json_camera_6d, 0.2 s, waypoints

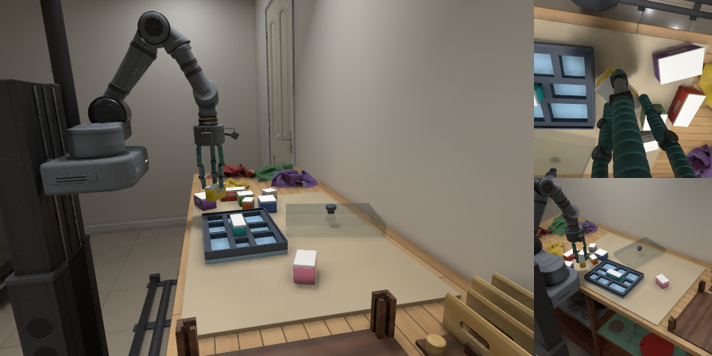R -185 18 1117, 4 97 23, -87 -7 48, 51. Base. Camera 396, -3 -97 -23
{"arm": {"position": [-0.185, 0.018, 1.117], "rotation": [-0.486, 0.219, -0.846, -0.873, -0.075, 0.482], "gripper": 0.051}, "base": [0.000, 0.000, 0.000]}

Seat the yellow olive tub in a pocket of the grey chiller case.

{"arm": {"position": [-0.171, 0.010, 1.095], "rotation": [-0.343, 0.218, -0.914, -0.939, -0.044, 0.342], "gripper": 0.046}, "base": [0.000, 0.000, 0.000]}
